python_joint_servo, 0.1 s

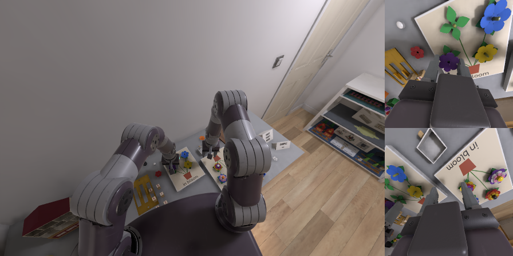R joints 10 30 37 100 0 14 6, 391 -248 111, -1 0 -100, -28 -96 0, 58. L joints -31 41 39 79 -1 20 16, 400 -16 71, 1 0 -100, -27 -96 0, 45. Torso joints 820. Base. Head -17 50. Camera 17 -24 872, 62 -19 -77, -30 -96 0
right.servo_j([0.175, 0.526, 0.642, 1.739, 0.000, 0.241, 0.111])
right.gripper.move(0.058)
left.servo_j([-0.545, 0.711, 0.689, 1.384, -0.012, 0.347, 0.278])
left.gripper.move(0.045)
torso.move(0.820)
base.move(0.000, 0.000, 0.000)
head.move(-0.300, 0.869)

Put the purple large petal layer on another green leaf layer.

left.servo_j([-0.546, 0.723, 0.689, 1.377, -0.012, 0.343, 0.279])
head.move(-0.298, 0.869)
